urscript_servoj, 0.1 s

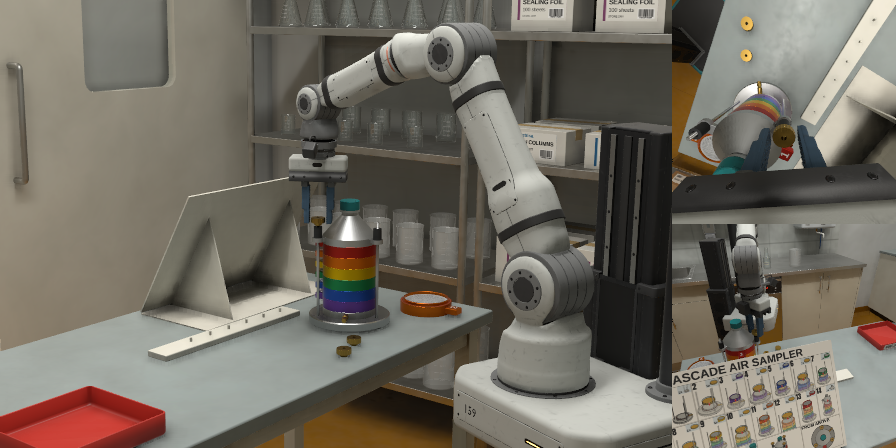R joints 79 24 88 0 67 -134, 166 -544 221, 1 0 -100, 81 -58 1, 33. Torso joints 430. Base. Camera 1144 1181 621, -50 -84 -20, -86 51 0
servoj([1.3807, 0.4170, 1.5443, 0.0070, 1.1765, -2.3326])
rq_move(179)
set_torso([0.430])
set_base([0.000, 0.000, 0.0000])

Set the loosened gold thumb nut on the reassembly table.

servoj([1.3813, 0.4160, 1.5460, 0.0119, 1.1776, -1.8117])
set_base([0.000, 0.000, -0.0002])
